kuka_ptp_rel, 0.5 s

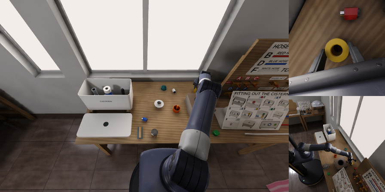R joints 26 85 24 -6 52 -164, 716 -346 47, 26 -22 -94, -64 -77 0, 55. Torso joints 532. Base. Camera 19 152 802, 63 0 -78, 0 -100 0

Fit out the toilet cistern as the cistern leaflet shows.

PTP_REL {A1 -1.46, A2 -12.67, A3 9.43, A4 -0.34, A5 3.36, A6 1.31}
GRIP(44.9)
